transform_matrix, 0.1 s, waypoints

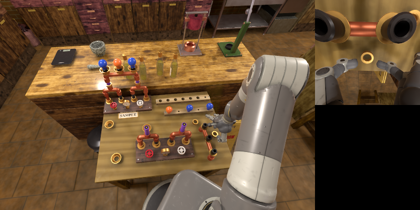R 541 74 37, 1 1 -100, 79 61 1, 48, tips 0 -37 158, 30 125 156, 0 34 160, -30 125 157. Base. Head 32 55. Camera 1 195 922, 48 30 -82, 53 -85 0
matrix: -0.615 0.789 0.006 0.541 0.789 0.615 0.009 0.074 0.003 0.011 -1.000 0.037; gripper: 0.048; thumb: 0.000 -0.037 0.158; index: 0.030 0.125 0.156; middle: 0.000 0.034 0.160; ring: -0.030 0.125 0.157
base: 0.000 0.000 0.000
head: 0.563 0.965

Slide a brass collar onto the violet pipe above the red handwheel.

matrix: -0.615 0.788 0.010 0.540 0.788 0.615 0.012 0.074 0.003 0.016 -1.000 0.025; gripper: 0.049; ring: -0.030 0.124 0.157
head: 0.561 0.965
